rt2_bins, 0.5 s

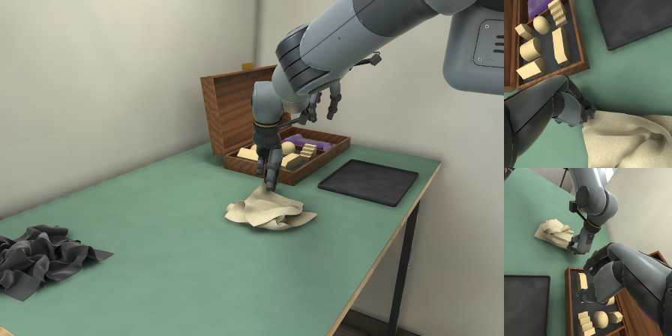R 472 -335 965, 0 -1 -100, 54 84 -1, 40, tips 17 19 124, 26 75 125, 6 75 125, -13 40 67. L 512 -142 814, -17 42 -89, -32 83 46, 0, tips 16 -42 123, 24 -49 124, 6 -48 125, -14 -42 57. Base. Camera 42 745 1224, 48 -81 -34, -85 -52 4

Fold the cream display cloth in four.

0 128 128 128 128 128 128 149 128 128 128 128 128 128 128 128 128 128 128 128 128 127 130 128 128 128 198 125 163 140 130 104 134 128 101 134 128 130 136 128 128 128
